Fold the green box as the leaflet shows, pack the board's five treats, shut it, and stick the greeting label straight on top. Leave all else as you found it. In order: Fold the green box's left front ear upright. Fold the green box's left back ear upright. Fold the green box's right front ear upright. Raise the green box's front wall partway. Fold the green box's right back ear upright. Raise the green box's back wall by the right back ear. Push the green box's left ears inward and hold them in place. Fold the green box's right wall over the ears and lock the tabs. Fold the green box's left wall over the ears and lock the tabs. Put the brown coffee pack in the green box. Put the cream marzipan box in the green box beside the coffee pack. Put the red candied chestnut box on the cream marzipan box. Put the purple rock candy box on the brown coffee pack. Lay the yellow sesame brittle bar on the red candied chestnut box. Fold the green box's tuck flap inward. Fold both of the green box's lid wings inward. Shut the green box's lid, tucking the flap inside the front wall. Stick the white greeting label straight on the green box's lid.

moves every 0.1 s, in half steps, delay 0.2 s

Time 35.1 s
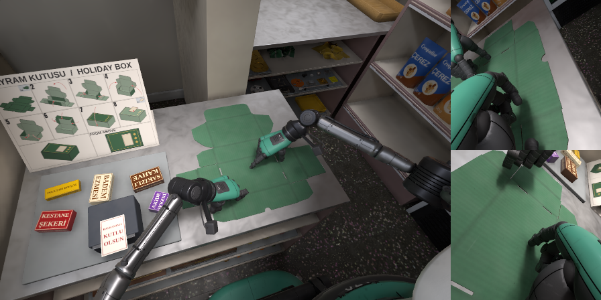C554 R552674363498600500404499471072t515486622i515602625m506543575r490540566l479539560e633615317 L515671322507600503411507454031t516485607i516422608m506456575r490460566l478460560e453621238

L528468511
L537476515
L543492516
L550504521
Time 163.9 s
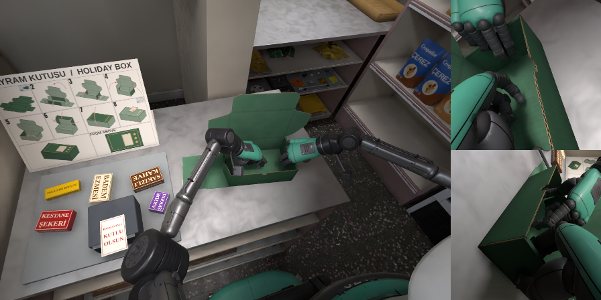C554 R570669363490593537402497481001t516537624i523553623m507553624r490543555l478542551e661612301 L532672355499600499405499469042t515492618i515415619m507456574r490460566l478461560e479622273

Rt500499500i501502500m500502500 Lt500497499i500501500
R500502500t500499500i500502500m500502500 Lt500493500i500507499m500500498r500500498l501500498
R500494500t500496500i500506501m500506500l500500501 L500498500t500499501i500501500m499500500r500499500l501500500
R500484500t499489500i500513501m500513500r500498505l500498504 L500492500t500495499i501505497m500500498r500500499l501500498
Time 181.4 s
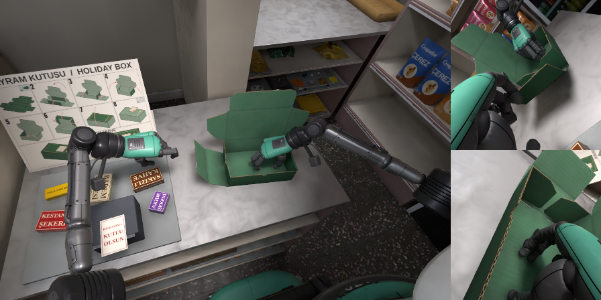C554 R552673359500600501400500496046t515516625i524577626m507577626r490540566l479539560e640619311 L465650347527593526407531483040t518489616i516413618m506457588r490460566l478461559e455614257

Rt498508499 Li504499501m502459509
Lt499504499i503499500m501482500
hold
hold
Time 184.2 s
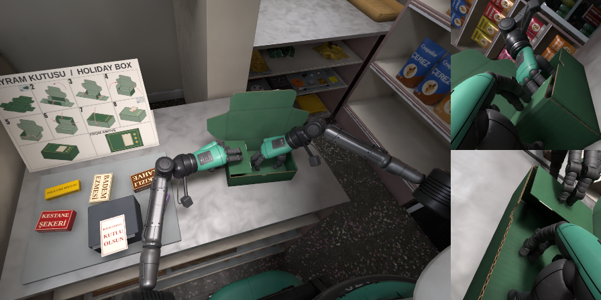C554 R552673359501600501400501496046t515516625i524577626m506577625r490540566l479539560e639619311 L516661354550574544422561486053t515486624i524417625m506420626r490460566l478461559e475634252

Li500504500
Ri500498500
Rm501500500 Li500503500
hold
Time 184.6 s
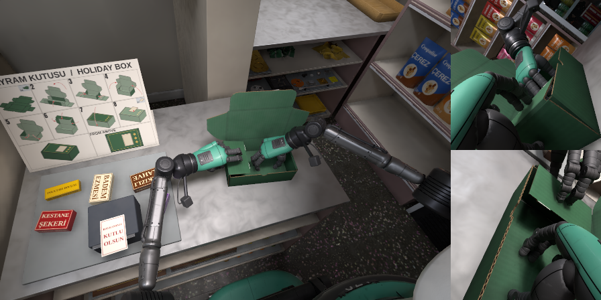C554 R552673359501600501400501496046t515516624i524577625m506577625r490540566l479539560e639619311 L516661354550575544422561486051t515486624i524420625m506420626r490460566l478461559e475634251

hold
hold
Ri499498500
Li500501500
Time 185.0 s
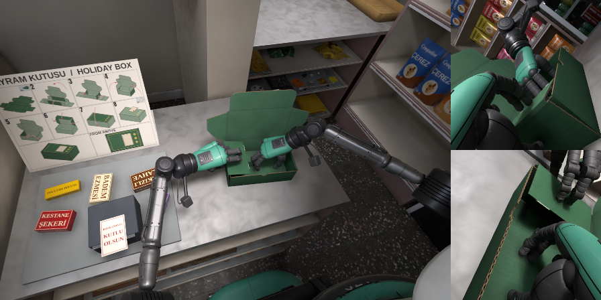C554 R552673359501600501400501496046t515516624i524577625m507577625r490540566l479539560e639619311 L516661354550575544422561486050t515486624i524422625m506420626r490460566l478461559e475634251

L501502504
L503502505
Rm499501500 L504504506
Rt500509499 L504504506i500500499
hold
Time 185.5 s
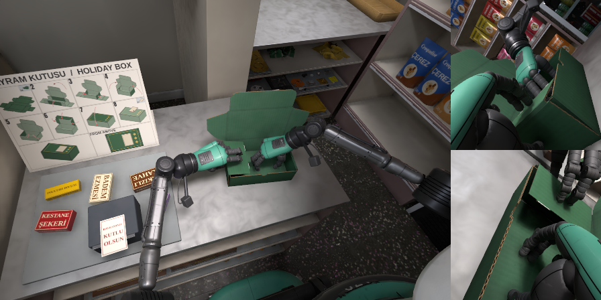C554 R552673359501600501400501496046t515516624i524577625m507577625r490540566l479539560e639619311 L516661354550575544422561486050t515486624i524422625m506420626r490460566l478461559e475635251

L503502505
L504502506i500500501
L504504506i500500501
L504504506
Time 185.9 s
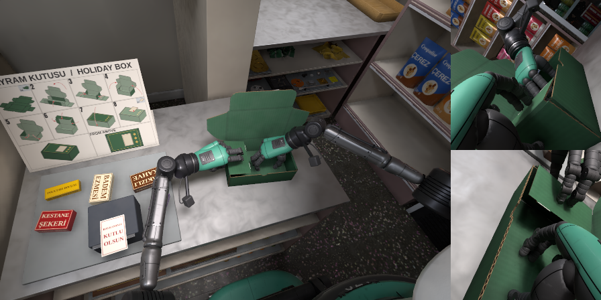C554 R552673359501600501400501496047t515516624i524577625m506578625r490540566l479539560e639619311 L517661355550575544422561486051t515486624i524421625m506420626r490460566l478461559e475635252

hold
Rm501500501 L505504504
Rt501510500 L505504504t501498500
L507504504t501497500
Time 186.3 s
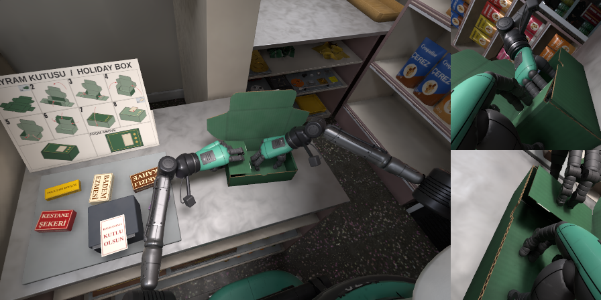C554 R551673359501600501400501496047t515516624i524577625m506578625r490540566l479539560e639619311 L518661355550575544422561486052t515487624i524421625m506420626r490460566l478461559e475635252

L499504504
Lt501495500
Lt502495500
Rt500510499 Lt502495500
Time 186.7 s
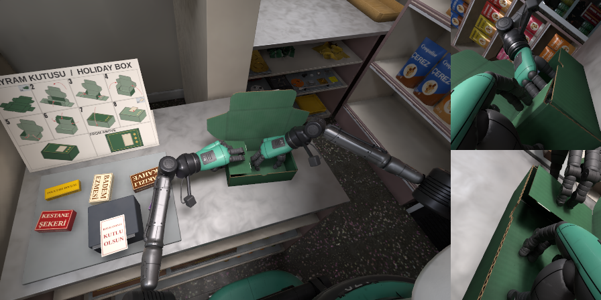C554 R551673359501600501400501496046t516516625i524577625m506577625r490540566l479539560e639619311 L518661355550575544422560486053t514488624i524421626m506420626r490460566l478461559e475635252

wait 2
L503504509496500511500t501499500m500505500
L504506514494500525500t501500500
L504510514494500532500m500505500
L503514509493500534500m500505500
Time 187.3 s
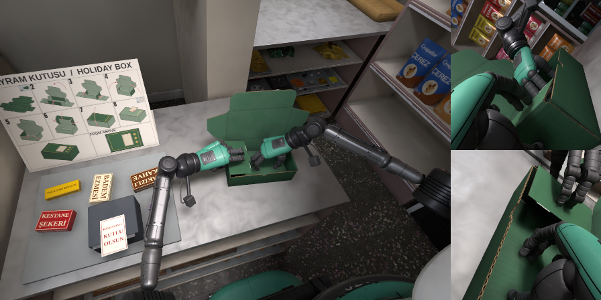C554 R551673359501600501400501496046t516516625i524577625m506577625r490540566l479539560e639619311 L518661355546578543419556485051t515487625i524420626m506423626r490460566l478461559e474633253

L503514505494500532500t500495499i500502499m500502499
L501512504494500530500t500492499i500504499m500503499r500500498l501500499
L501512504494500530500i500503500l501500498
L499512504495500528500r500500497
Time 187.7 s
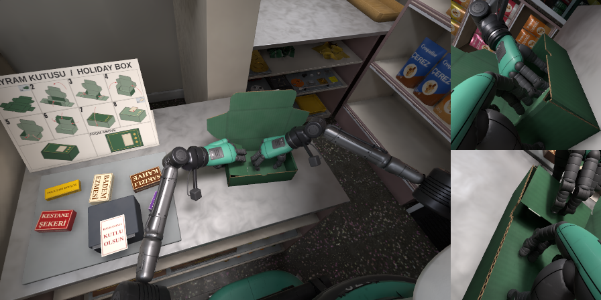C554 R552673359501600501400501496046t516516625i524577625m506578625r490540566l479539560e639619311 L518663356529587540409538484047t515486624i524422625m506427625r490460566l478461559e471631255

L499510504494500525500t500495500i500503500m500504500
Rm500499500 L497510503495500522500t500495500i500504500l500500499
L495506503496500518500m500504500r500499499
Rt500510498 L495506503497500514500t500494500i500504500m500504500
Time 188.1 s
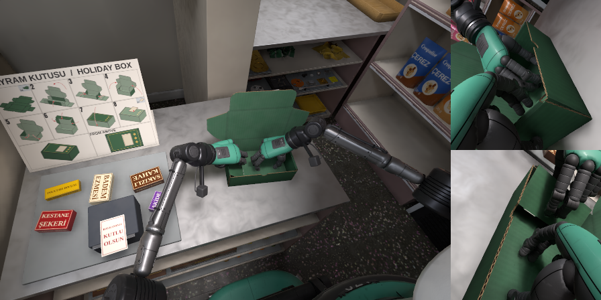C554 R552673359501600501400501496046t516516625i524577625m506578625r490540566l479539560e639619311 L517665356511592536403519482038t515480624i524425625m506429625r490460563l479461557e469628257

Ri499499500 L494506504496500511500t500494499i500504499m500505499r500499498l500500499
L494506504497500509500t500496499
L492504504497500508500t500496499i500504500m500505499l500499499
Rt500511499 L493502502t500497500m500505499r500500499l500499498
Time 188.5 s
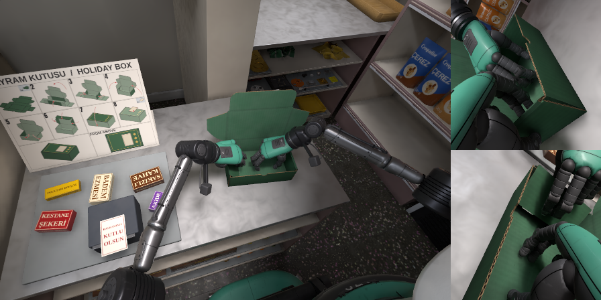C554 R551673359501600501400501496047t516516624i524577625m506577625r490540566l479539560e639619311 L516666356501594535402508482028t515474624i524429625m506432625r490459562l479461556e469627259

L493502502499500502500t500497500i500503500r500499498
Rt500511500 L493504502t500497500i499503500m500505499
Ri499499501 L491504503499500502500t500496499i499504499m500506499
Lt500495499i499505499
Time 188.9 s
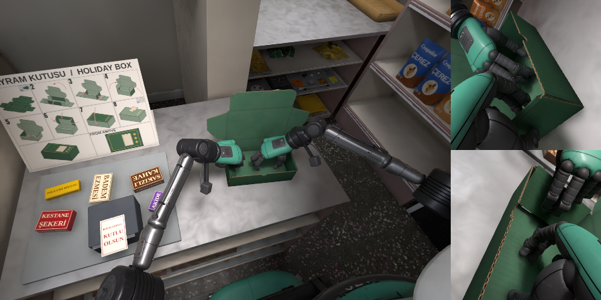C554 R552673359500600501400500496047t515516624i524577625m506578625r490540566l479539560e640619311 L515666355498594534402504482021t516470623i524433625m506435625r490459560l478460554e468626259

Lt500494499i500505499m500507498
L499502504t500494499i500506499m500508497
Lt501493498i500506499m500509497
Ri500498500m500501500 Lt501492498i499507499m499510497
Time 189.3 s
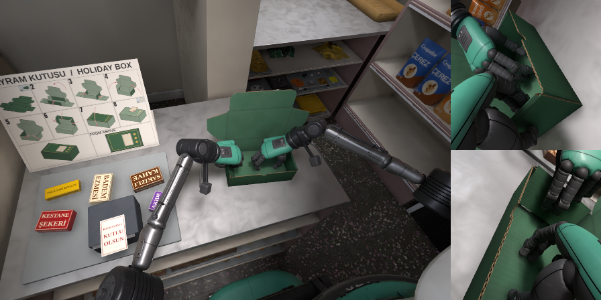C554 R552673359500600501400500496045t515517624i523578626m506577625r490540566l479539560e640619311 L514666355497594534402503482015t515466622i523435625m506437625r490458559l478460554e468626259

Lt501490497
Rt500510499 Lt501488496i499507498m499510496
Lt502487496i499507498m500510496
L494502504t502486495i499507498m500510496
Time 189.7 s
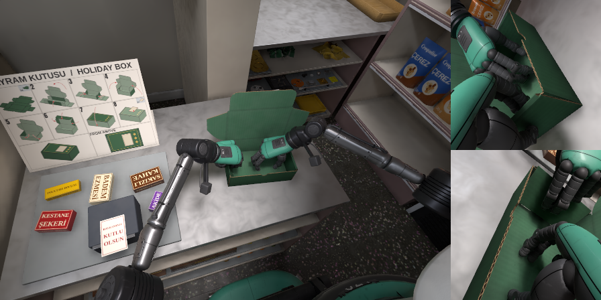C554 R552673359500600501400501496046t515516625i524577626m506577625r490540566l479539560e639619311 L514666355497594534402503482011t515465623i523438625m506439625r490458559l478460554e468626259

Ri500499500 L492502504501500498500t502485495i499507498m500511496l500500499
L491502503t502484494i499507497m499511495r499500499
Ri500499499 Lt502485494i499508497m499513494
L497500503t502485494i499509497m498514494r500500499
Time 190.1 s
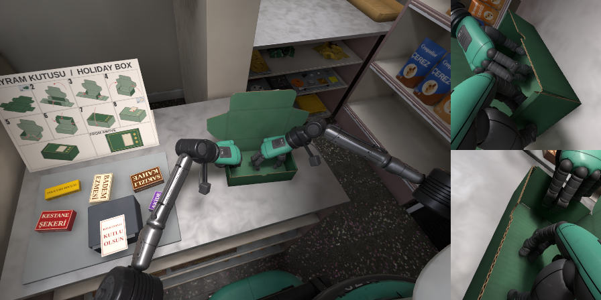C554 R552673359501600501400501496046t515516624i524577626m506578625r490540566l479539560e639619311 L514666355497594534402504482007t516462622i523440624m507441625r490458559l478460554e468626259

Lt502485494r500500499l501499499
Rm500499500 Lt502484493i499509497m499514493
Lt503482492i499509497m500514492r500499499
Rt500509499 Lt503481492m500515492r500499499l500500499
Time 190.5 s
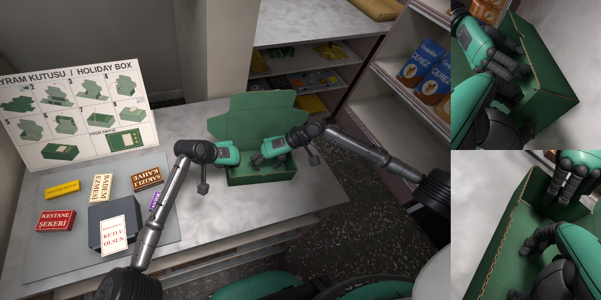C554 R552673359501600501400501496046t516517624i524577625m507578625r490540566l479539560e639619311 L513666355498594534402504482002t515459621i523443624m505443625r490458558l478459553e468626258

Ri500498500 L499496504t503480491i499510496m498516492
Ri500498501m499499501 Lt503478490i498511496m497517491r500500499
L499496504
hold
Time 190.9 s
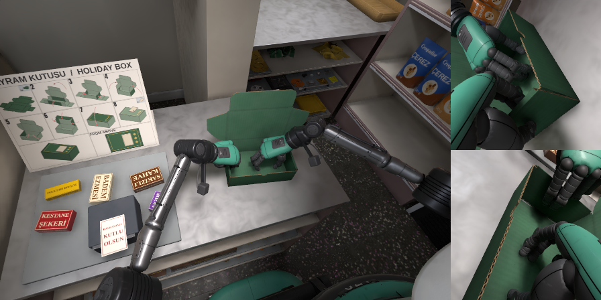C554 R552673359501600501400501496046t516516624i524577625m507578625r490540566l479539560e639619311 L513666355498594534402504482001t516459622i523444624m507443626r490457557l478459552e468626259

hold
hold
Ri499499500 L501508503
Ri499500500 L501518503
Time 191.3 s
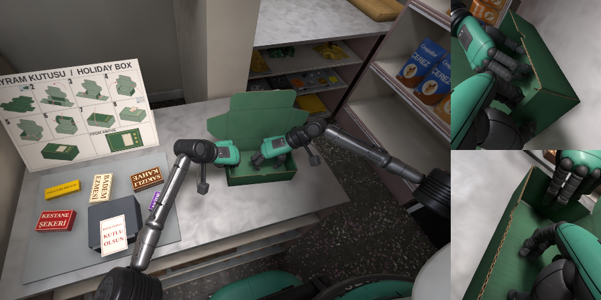C554 R551673359500600501400500496046t516516624i524577625m506577625r490540566l479539560e640619311 L513666355498594534402504482000t516459622i523444624m507443626r490457557l478459551e468626259

L501524503
L499528504
Rm501500500 L499530504
L499532504
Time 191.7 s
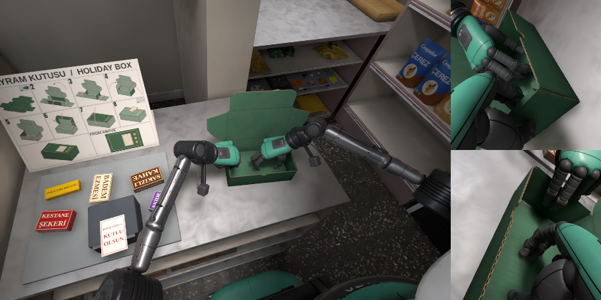C554 R552673359501600501400501496046t515516624i523577625m505577625r490540566l479539560e639619311 L513667355498593535402505482000t515459622i523445624m507444625r490457557l478459551e468626258

Rt500510500i501500501 Li498511495m498516492r500499499l500499499
R503536499 L499532504
hold
R503536499
Rt501509499i501500500
hold
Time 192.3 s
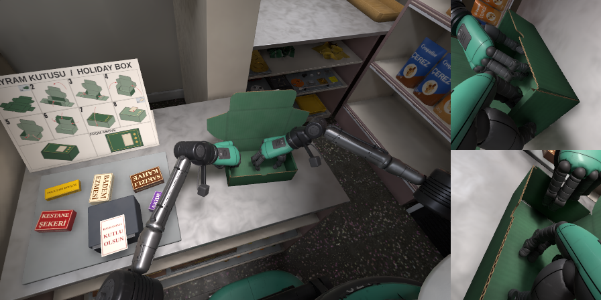C554 R552673359501600501400501496045t515517625i523577626m506577625r490540566l479539560e639619311 L513667355498593536402505482000t515460622i522446623m508445625r490457556l478458551e468626258

L497532503t503479491i499509497m497513494
Rt501508499i501500500 L497536503t502485494i500506498m497510495
L495542503t502489496i500504499m498509496
L495544503t502492497i500503499m500508497
L493542502t502493498i499501500m500506498
Rt501507500i501499500 L493544502t502494499
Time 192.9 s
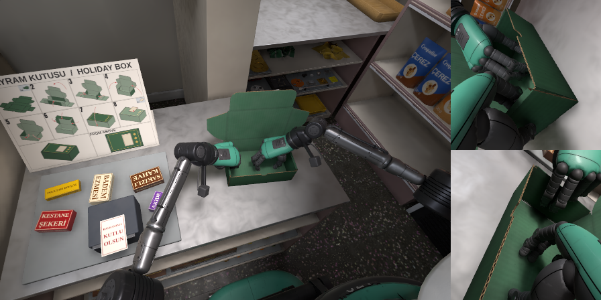C554 R552673359501600501400501496045t515517624i524578625m506577625r490540566l479539560e639619311 L514668355498593536402505483001t514461622i523446624m506445624r490456555l478458550e468627258

L491546501t502494499m500505498
L491548501t502494499i501500500m500504499
Rt501506500i501498500 L491546501t502494499i501500500
Lt501495499i500499500
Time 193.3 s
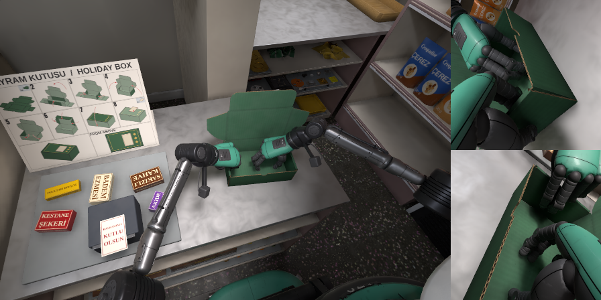C554 R552673359501600502400501496045t515518624i524578625m506577625r490540566l479539560e639619311 L514669356498593537402505483003t514464623i523446624m506446624r490456555l478458550e469627258

Rt501505500m500501500 L489546501m500503499
Ll501501501
Lr500501502
Ri500498500 L489544501t501496499m500502499l500500501
Rt501504500 L493530502496500501500t500498500m500501500r500500501l500499500
L497516503498500499500t500501500m500499500r500499500
Ri500498500 L498512506499500497500i500499500m500499500
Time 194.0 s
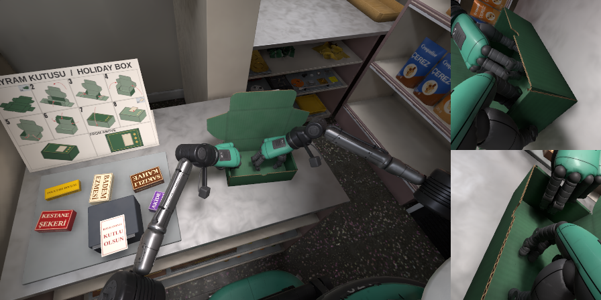C554 R552673359501600502400501496045t515518624i524578625m506578625r490540566l479539560e639619311 L514669356498593538402505483004t514464624i523445624m506446625r490457554l478459551e469627258

Lt500502500i500497500m500498500
L497510503t500502500i500496500m500497500
Lt500505500i500494501m500494500r500501501l500501501
L497496503t500511500i501488501m500487500r500504504l500500503
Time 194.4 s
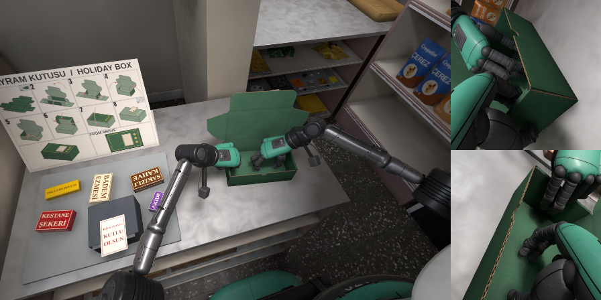C554 R551673359501600501400501496046t515516624i524576625m506577625r490540566l479539560e639619311 L514669356498592539402505483007t514466624i523444624m506444625r490456554l478458551e468627257

Ri499499501 L497474503t500515500i501483501m500483500r500503506l500501504
L497438503t501518500i501480500m500481500r500502508l501502506
R505534497i499500501m499501501 L494412500496496499500t501519500i500480500m500481500r500501505l501502503
R504520499500500500500 L473418497487478496500t500516500i500484500m500483500r500500502
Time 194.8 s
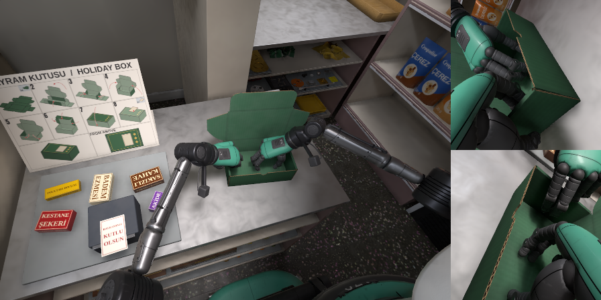C554 R551673359501600501400501496046t515516624i524576625m506577625r490540566l479539560e639619311 L514666356498592538402505483030t514476624i523431625m506432625r490459558l478458553e468627258

R504504499502500501500m500499500 L448442493476458490500t500510500i500491500r500500502l500500502
R503482499i500501500 L429468491468444487500m500495500
R503456499 L426482488466442487500
R503420499t500497500 L425488485471440486500r500500502
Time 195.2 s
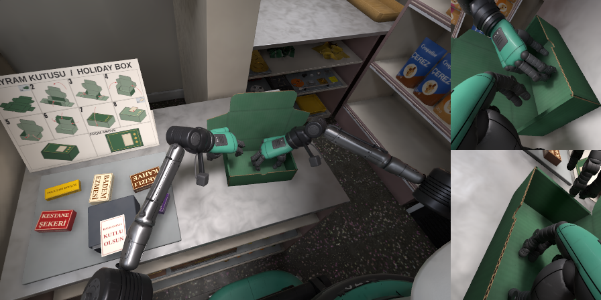C554 R552673359500600501400501496044t515519625i523577626m506578626r490540566l479539560e640619311 L508650355496595530406506468071t515496624i524410625m506410625r490460563l478460557e463622258

R509400499t499496500 L423490485475436487500l501501501
R524392497501506503500t499496500 L421494484480434489500
R546400496502516507500 L419498483484434492500
R580426493502528513500 L419500483489432494500
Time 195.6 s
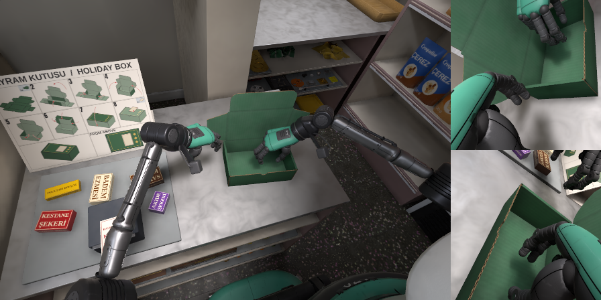C554 R552659359500600502400500496043t516519624i524577626m506577625r490540566l479539560e643615313 L493647351498600509429504430073t515497624i524409625m506409625r490460566l478460559e458620253

R613454491502540520500t500499500e628448427 L421500484494432498500
R631472487503546524500 L421500484498432499500
R633474486503548524500 L423502485498432499500
R621476485501544522500 L427510486498436499500
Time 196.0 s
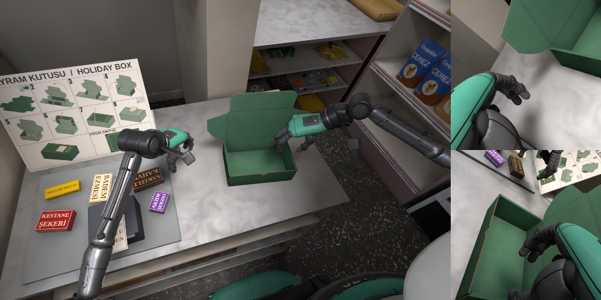C554 R567643358492600505401492514045t515517624i524577626m506577625r490540566l479539560e661607305 L476647348501600500469500405073t515497624i524409625m506409625r490460566l479461559e454619245

R606478487501540522500 L430516487499442502500
R583484492501532517500e530346441 L439528488499448502500
R549492499501520509500 L449546489500454500500
L462562494498464499500
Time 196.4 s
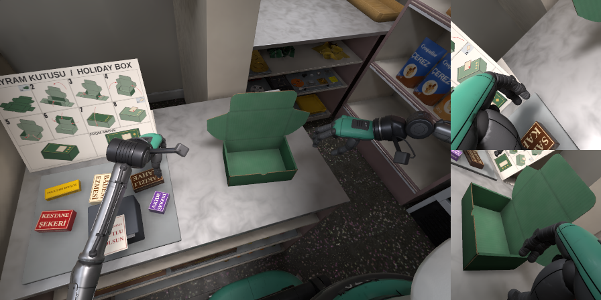C554 R591637355478597512413475543046t515517624i524577626m506577625r490540566l479539560e683577286 L461648345501600500514500401073t515497624i524409625m506409625r490460566l479461559e452619239

R504504501 L472568497497474501500
L484554499499484502500
L492532497
hold
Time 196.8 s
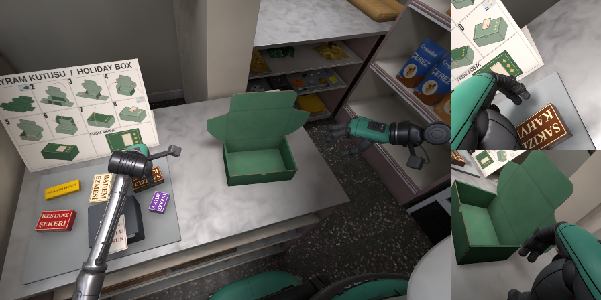C554 R597636355476596515418471550046t515517624i524577626m506577625r490540566l479539560e684567281 L452659343501600500540499408073t515497624i524409625m506409625r490460566l479461559e454622237

L501500498
L503500499500500500500
hold
L500500500
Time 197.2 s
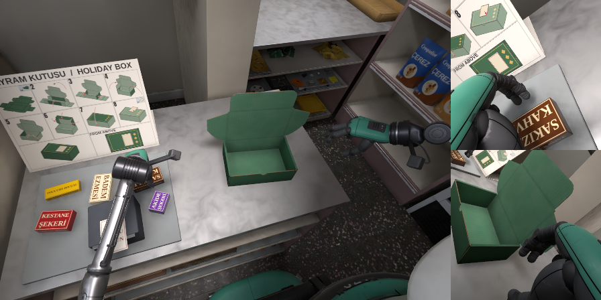C554 R597636355476596515418472550046t515517624i524577626m506577625r490540566l479539560e684567281 L451663343500600500543500410073t515497624i524409625m506409625r490460566l479461559e455623236

hold
L501500498
L501500496
hold
hold
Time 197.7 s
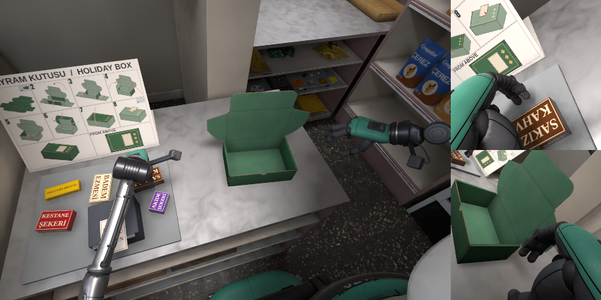C554 R597636355476596515418472550046t515517624i524577626m506577625r490540566l479539560e684567281 L451663342500600500543500410073t515497624i524409625m506409625r490460566l479461559e455623236

hold
L492500497500498500500
L485502495
L485510495
L491518497
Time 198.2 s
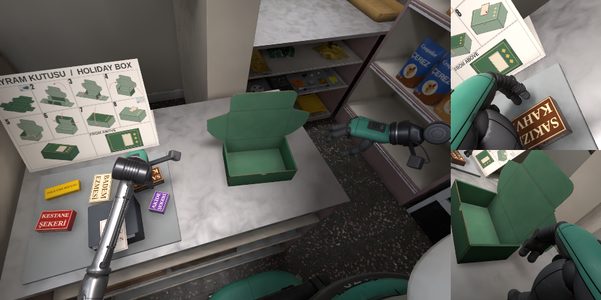C554 R597636355476596515418472550046t515517624i524577626m506577625r490540566l479539560e684567281 L450663342500600500543500410073t515497624i524409625m506409625r490460566l479461559e455623235

L496522499
L500522500
L500520500
L500514500
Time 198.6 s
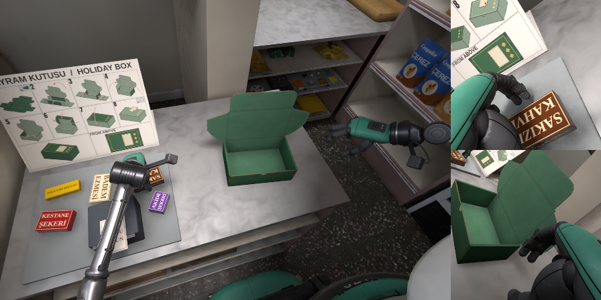C554 R597636355476596515418472550046t515517624i524577626m506577625r490540566l479539560e684567281 L449666341500600500543500410073t515497624i524409625m506409625r490460566l479461559e455624234

L500508500
L500502500
hold
hold
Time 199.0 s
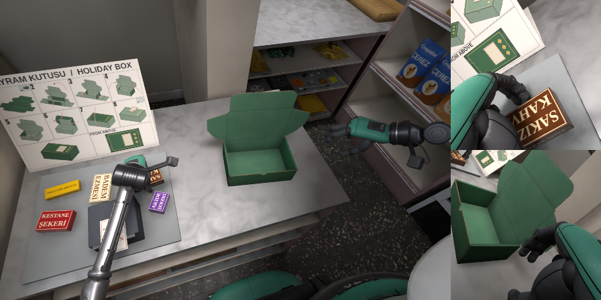C554 R597636355476596515418472550046t515517624i524577626m506577625r490540566l479539560e684567281 L449669341500600500543500410073t515497624i524409625m506409625r490460566l479461559e455624234

Lt500494500i500507500m500506500
Lt500488500i500512500m500511500
Lt500488500i500513500m500512500
Lt500494500i500502500m500507500
Lt500497500i500502500m500501500r500500499
Lt501491499i499504500m500502499r500500497l500500498
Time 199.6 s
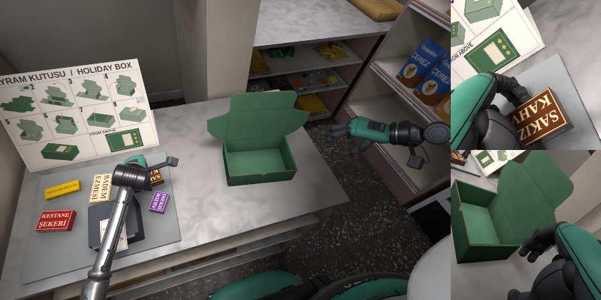C554 R597636355476596515418472550046t515517624i524577626m506577625r490540566l479539560e684567281 L449669341500600500543500410053t515488624i524420625m506420625r490460566l479461559e455624234

Lt501486499i499507500m500505499
Lr500500497l501500497
Lt500486498i500509499m500508498r500500497
Lt500486498l501499497
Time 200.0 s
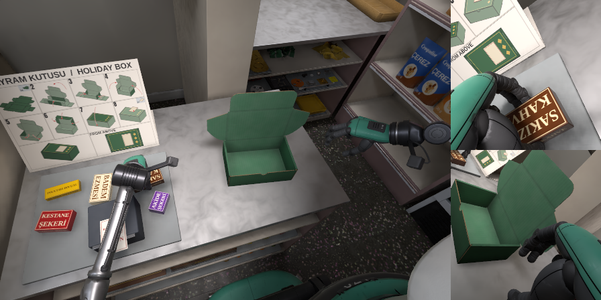C554 R597636355476596515418472550046t515517624i524577626m506577625r490540566l479539560e684567281 L449669341500600500543500410051t515486624i523420626m506420625r491460563l479461557e455624234

Lr500500497
Lt501485498m499507499l500500498
Lr499500497l500500498
L500488500
L500470500
L500442500r500499498l500499498
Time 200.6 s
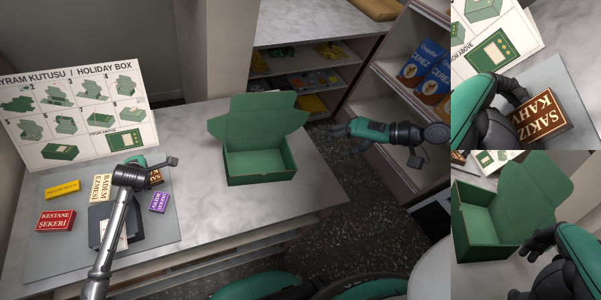C554 R597636355476596515418472550046t515517624i524577626m506577625r490540566l479539560e684567281 L449669341500600500543500410050t515486624i524421625m506421625r491460559l479460554e455624234

L501416498499500502500
L510404501499510502500
L530412506500530500500r500498499l500499499
L547436510500548500500
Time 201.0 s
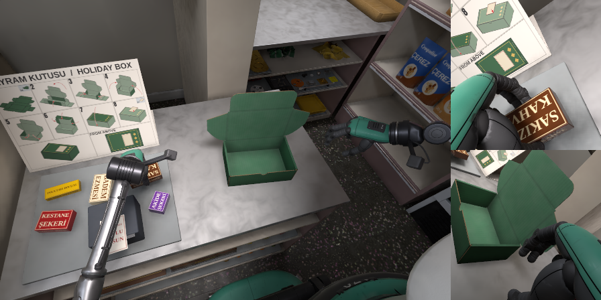C554 R597636355476596515418472550046t515517624i524577626m506577625r490540566l479539560e684567281 L449658341500600500544500410050t515486624i524421625m506421625r490460557l479459552e453622235

L559464513500560500500
L565488513500568500500
L567498514500570500500
L565500513501568498500
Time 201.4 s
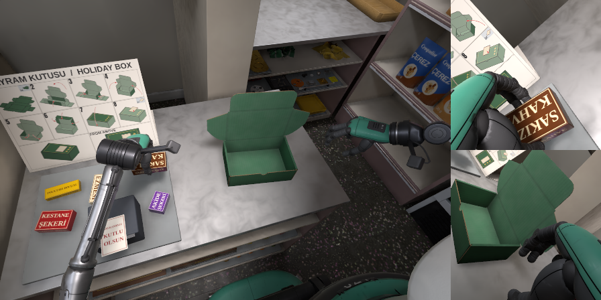C554 R597636355476596515418472550046t515517624i524577626m506577625r490540566l479539560e684567281 L457645343499600500516500401050t515486624i524421625m506421625r490458556l478458551e451618238

L567502514501568498500
L569504515501568498500
L573504516500570500500
L577502517500568500500
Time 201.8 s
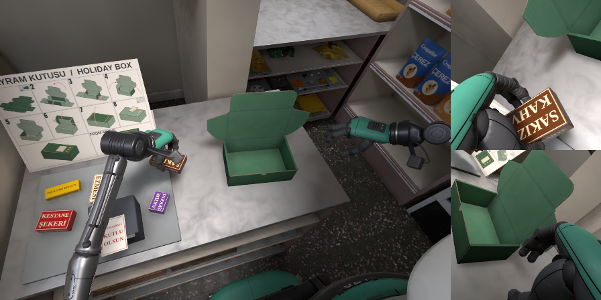C554 R597636355476596515418472550046t515517624i524577626m506577625r490540566l479539560e684567281 L470645346500600500468500405050t515486624i524421625m506421625r490458556l478458551e452617244

L586502520500568500500
L594504521500562500500
L597506524501554498500
L595506523501544498500
